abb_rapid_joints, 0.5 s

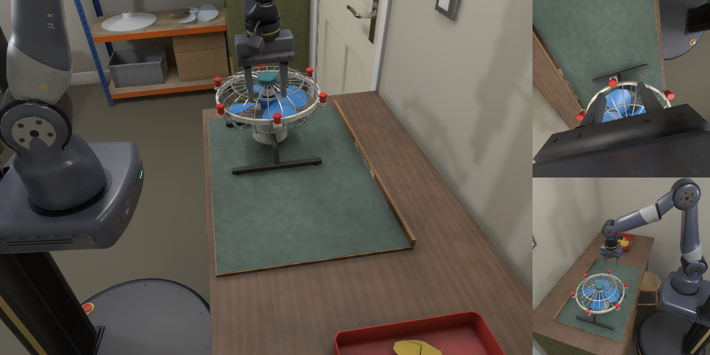R joints -18 26 87 0 66 -79, 474 138 1062, 1 1 -100, -99 -12 -1, 58. Torso joints 553. Base. Camera 474 -633 1465, -1 77 -64, 100 -2 -4
MoveAbsJ [-18.2,26.5,86.9,0.4,65.7,-78.9], vmax, fine, tool0;
g_MoveTo 58.2;
Set_torso [552.6];
Set_base [0.0,0.0,0.0];

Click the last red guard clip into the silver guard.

MoveAbsJ [-20.6,11.8,95.8,0.3,72.2,-76.5], vmax, fine, tool0;
g_MoveTo 69.5;
